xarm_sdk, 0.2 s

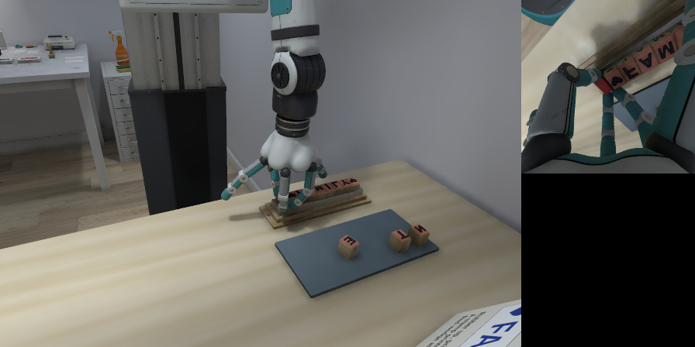R 482 176 48, 0 -1 -100, 98 17 0, 23, tips 0 -29 147, 111 -36 130, 8 12 147, -9 12 148, -111 -36 130. Camera 995 -22 441, -82 23 -52, 25 97 4
arm.set_servo_cartesian([482.1, 176.2, 48.3, -179.9, 0.3, 100.0])
arm.set_gripper_position(122)
arm.move_thumb(0.0, -29.0, 147.1)
arm.move_index(111.2, -36.0, 129.5)
arm.move_middle(8.5, 11.7, 147.3)
arm.move_ring(-8.6, 11.7, 148.1)
arm.move_little(-111.2, -36.0, 129.5)

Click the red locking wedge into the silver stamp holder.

arm.set_servo_cartesian([482.9, 177.1, 49.2, -179.8, 0.3, 100.0])
arm.set_gripper_position(40)
arm.move_thumb(0.0, -24.7, 145.1)
arm.move_index(111.6, -35.9, 129.5)
arm.move_middle(7.4, 8.6, 147.4)
arm.move_ring(-5.6, 6.6, 146.1)
arm.move_little(-111.6, -35.9, 129.5)
